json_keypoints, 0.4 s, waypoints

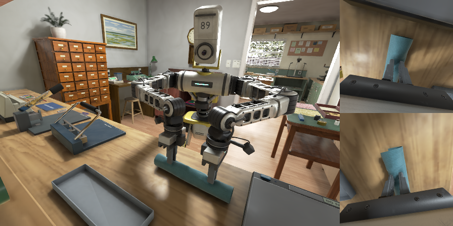R 511 -13 858, 0 0 -100, -98 21 0, 14. L 545 144 858, 0 0 -100, 98 -21 0, 14. Base. Camera 980 155 1224, -88 -34 -34, -38 93 4
{"right": {"points": [510.6, -13.1, 978.4, 527.4, -16.9, 858.5, 494.1, -9.8, 858.4]}, "left": {"points": [544.7, 144.1, 978.1, 561.5, 140.3, 858.1, 528.1, 147.3, 858.1]}, "base": [0.0, 0.0, 0.000]}

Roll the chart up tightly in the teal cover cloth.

{"right": {"points": [480.8, -7.1, 986.0, 497.6, -10.9, 866.0, 464.3, -3.8, 866.0]}, "left": {"points": [515.1, 150.5, 985.4, 531.9, 146.9, 865.4, 498.5, 153.9, 865.4]}}
